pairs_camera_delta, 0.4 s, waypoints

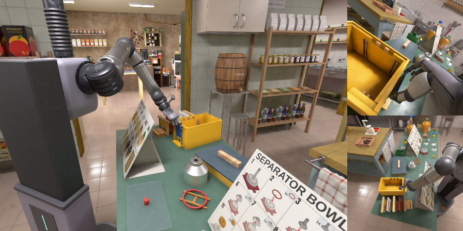R 24 57 1007, 33 82 48, 47 29 -83, 38, tips 12 4 104, 12 73 105, 5 37 55, -8 35 49. Base. Camera 517, -1 -94 -34

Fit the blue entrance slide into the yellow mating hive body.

position x=+0 y=+5 z=+2 rotation rx=+0.0 ry=+0.0 rz=-0.1 grip=-15 thumb thumb_x=+0 thumb_y=+8 thumb_z=+0 index index_x=+0 index_y=-8 index_z=+0 middle middle_x=+0 middle_y=+0 middle_z=+0 ring ring_x=+0 ring_y=-1 ring_z=+1 | base forward=+0 left=+0 turn_left=+0.0
